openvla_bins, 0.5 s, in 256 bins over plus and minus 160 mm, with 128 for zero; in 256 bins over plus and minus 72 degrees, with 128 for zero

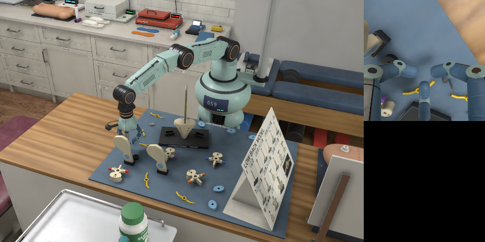R -241 100 1597, 1 84 55, 3 -55 84, 22, tips 0 -19 133, 16 9 133, -16 9 133. Base. Camera 1054, 3 -82 -57

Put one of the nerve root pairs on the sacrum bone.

133 109 146 131 110 119 39 128 128 128 128 128 128 128 128 128 128 128 128
